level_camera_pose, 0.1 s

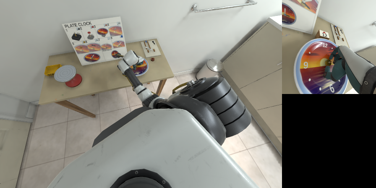R -37 619 537, 0 100 -1, 33 0 94, 16, tips 17 25 107, 17 68 108, 6 44 69, -10 41 61, -22 40 55. Base. Head -35 65. Camera 1505, 0 91 42, 100 0 0
R491655384500600499533500594016t500500500i500500500m500500500r500500500l500500500 B500500500 E500500

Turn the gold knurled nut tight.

R491655385500600500483501599016t500499500m500499505r500498504l500499501 E501500
